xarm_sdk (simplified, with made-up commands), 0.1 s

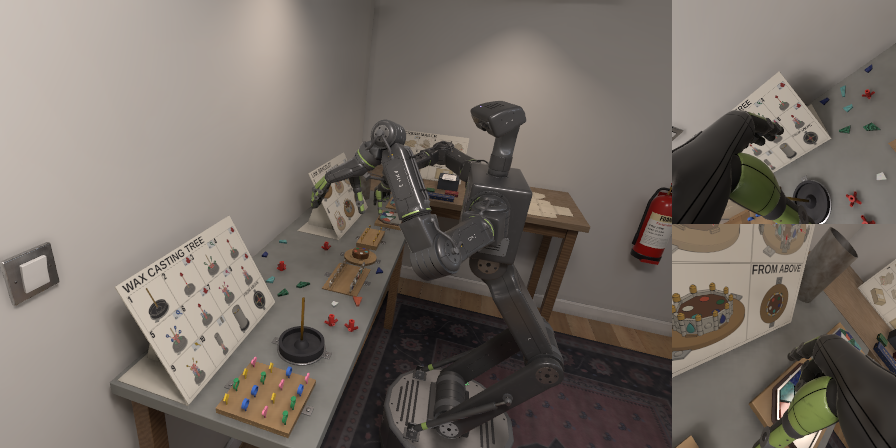R 440 -372 87, 1 1 -100, 38 -92 0, 72, tips 16 -12 123, 15 106 124, 7 44 74, -10 40 66, -22 39 59. L 427 381 363, 1 1 -100, -100 -1 -1, 96, tips 15 12 123, 21 -106 124, 4 -106 125, -13 -107 122, -28 -104 102. Base. Camera 186 1326 736, 23 -89 -40, -96 -28 7
right.set_servo_cartesian([440.3, -372.0, 86.6, -179.9, -0.9, 22.6])
right.set_gripper_position(636)
right.move_thumb(15.5, -12.2, 122.7)
right.move_index(15.2, 105.7, 123.6)
right.move_middle(6.7, 43.5, 73.6)
right.move_ring(-9.9, 40.0, 65.8)
right.move_little(-21.6, 39.3, 59.4)
left.set_servo_cartesian([426.6, 381.4, 363.2, -179.3, 0.7, -89.7])
left.set_gripper_position(850)
left.move_thumb(15.0, 12.0, 123.1)
left.move_index(21.1, -105.7, 124.2)
left.move_middle(4.0, -106.2, 125.3)
left.move_ring(-12.5, -106.9, 121.5)
left.move_little(-28.1, -104.4, 102.2)
base.move(0.0, 0.0, 0.0)

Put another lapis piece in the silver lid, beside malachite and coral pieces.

right.set_servo_cartesian([442.7, -365.1, 88.9, -180.4, -0.6, 22.6])
right.set_gripper_position(635)
right.move_index(15.3, 105.3, 123.7)
right.move_middle(6.7, 43.2, 72.9)
right.move_ring(-9.9, 39.9, 65.8)
right.move_little(-21.6, 39.3, 58.9)
left.set_servo_cartesian([428.5, 390.4, 359.6, -179.5, 0.1, -89.6])
base.move(3.8, 44.0, 3.8)
